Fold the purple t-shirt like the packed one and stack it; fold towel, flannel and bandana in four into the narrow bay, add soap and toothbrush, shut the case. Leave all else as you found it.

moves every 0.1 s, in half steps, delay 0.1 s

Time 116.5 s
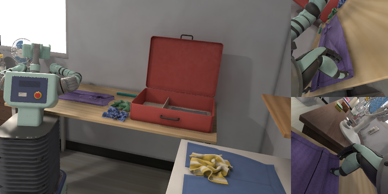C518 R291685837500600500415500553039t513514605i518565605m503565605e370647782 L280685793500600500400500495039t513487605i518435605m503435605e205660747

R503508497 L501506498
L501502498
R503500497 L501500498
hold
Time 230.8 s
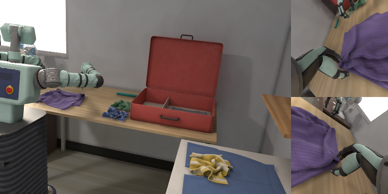C518 R384660764501600501447500585037t512515604i518565606m504564605e428622681 L313660783499600501412500452038t513486605i517436605m503435606e233606734

R505446434499522502500t500499500m500501500 L462444445497478500500t500501500i500499500
R505446434499522502500 L464444447500478500500
R506448440497522500500 L466448451500480500500
R503466461 L477468468497488500500
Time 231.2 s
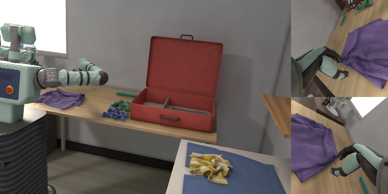C518 R385649750501600501463500593039t512514604i518565606m504565605e437614670 L305648771499600502422500438039t512486605i517435605m503435606e221596727

L492488488
R500498500499500502500 L500498500499498502500
hold
hold
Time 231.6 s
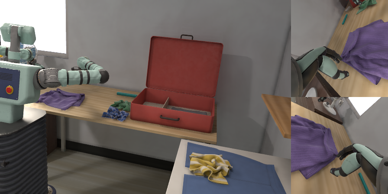C518 R386646747500600500466500594039t512514604i518565606m504565605e438610667 L303646769499600500425499434039t512487605i517435605m503435606e218593725

hold
hold
R500496497 L500496497
R501496498 L503496497
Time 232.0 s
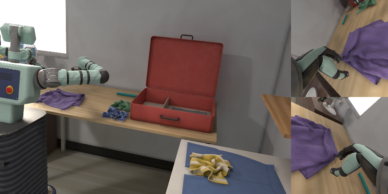C518 R386646747500600500466500594039t512514604i518565606m504565605e438610667 L303646769499600500425499434039t512487605i517435605m503435606e218593725

hold
L500496497
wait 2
R484516476501508498500 L499516479500496500500
R469536453501516498500t501501500i500499500 L501536462500490500500t500499500i500501500m500501500
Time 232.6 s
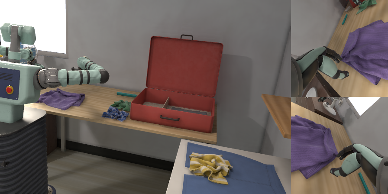C518 R386646747500600500466500594039t512514604i518565606m504565605e438610667 L303645769499600500425499434039t512487605i517435605m503435606e218593725

R464542447500518500500m500499500 L500542456500486500500
R464540447499518502500t501500500 L500542456500486497500i501500500e499510502
R464542447500518500500t500504500i499497500m500498500 L502544457500488497500t500499500i500501500
R464542449500518500500t500501500i500499500 L503544456500488500500i501500500m500501500
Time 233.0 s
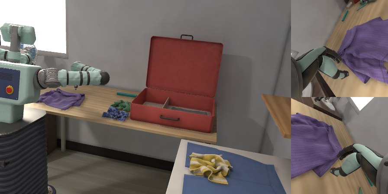C518 R379655737501600500478500598038t513514604i518564606m504565605e440613664 L303655760499600500431500428037t513486605i518436605m503436606e217595724

R464542449500516500500t500504500i500497500 L501544454500488500500t500495499i500503500m500502499
R464542449500516500500t500499500i500499500 L500542456500488500500t500498500i500502500m500501500
R464544447499518502500t500500501i500500499m500499500 L500542456500486500500t500496500i499503500m500502500
R466542451499518502500t500499500i500501500 L502542457500488500500t500501500i499500500m500501500
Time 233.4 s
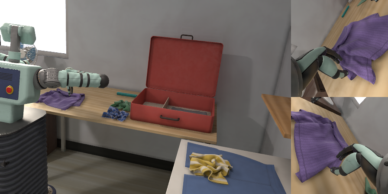C518 R371665725501600500492500600033t513517604i518561606m504563605e438619666 L304665751500600500438500422033t513483604i518438605m503437605e218600726

R474538466500512500500 L503538471500494500500
R481534482500506500500 L504534483i500499500m500499500
R486534489500504500500 L503534487m500499500
R486532489500504500500 L503534487
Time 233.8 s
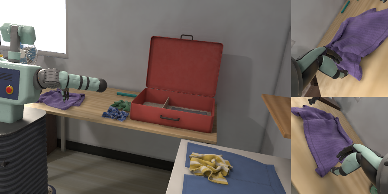C518 R365674718500600500501500600034t513516604i518562606m504563605e435627669 L304674744500600500443500418033t513484604i517438605m504438605e220607728

R487532487500504500500 L502532488
R489532488500504500500 L502530488
R492526491 L502526491
R497518495 L501520496
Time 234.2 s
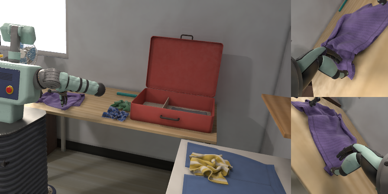C518 R362682716500600500504500600034t513516604i518562606m504562605e433634669 L305682742500600500442500418034t513484604i517438605m504437605e221613728

R500516497 L500516497
R500516497 L500514497
L500508497
hold
